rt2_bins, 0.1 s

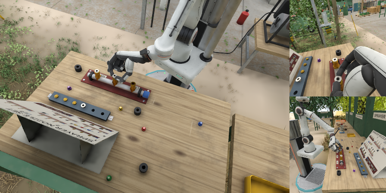R 582 -90 84, 68 -5 -74, -8 -100 0, 6, tips 24 46 154, 25 83 157, 9 63 95, -14 59 85, -30 57 77. Camera 946 340 767, -47 -29 -83, -64 76 9

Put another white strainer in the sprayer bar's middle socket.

0 128 128 128 128 128 128 240 128 127 128 128 129 128 128 128 128 128 128 128 128 128 128
